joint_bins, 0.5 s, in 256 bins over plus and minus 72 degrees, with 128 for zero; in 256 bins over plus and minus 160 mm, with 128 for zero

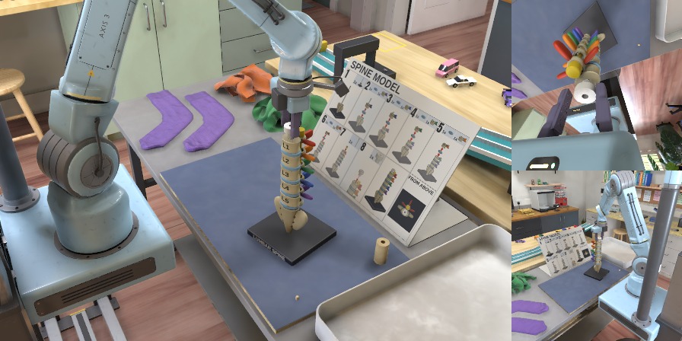R joints -18 21 -40 117 3 57 141, 463 -103 314, 0 0 -100, -16 -99 0, 38. Torso joints 574. Base. Camera -48 -874 871, 39 72 -58, 87 -49 -2

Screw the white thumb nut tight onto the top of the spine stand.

145 127 152 124 117 127 46 134 128 128 128 128
